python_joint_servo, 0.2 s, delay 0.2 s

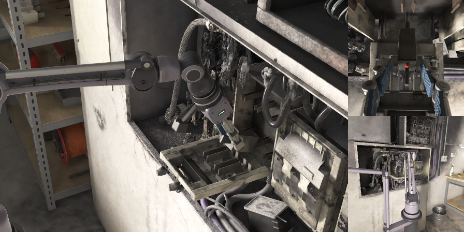R joints 19 16 89 10 64 -21, 559 -150 242, 47 0 -88, -1 -100 -1, 50. Camera 9 -902 935, 39 72 -57, 88 -47 1
arm.servo_j([0.326, 0.273, 1.554, 0.173, 1.111, -0.359])
arm.gripper.move(0.050)

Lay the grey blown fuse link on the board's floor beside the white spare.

arm.servo_j([0.309, 0.354, 1.557, 0.165, 1.108, -0.340])
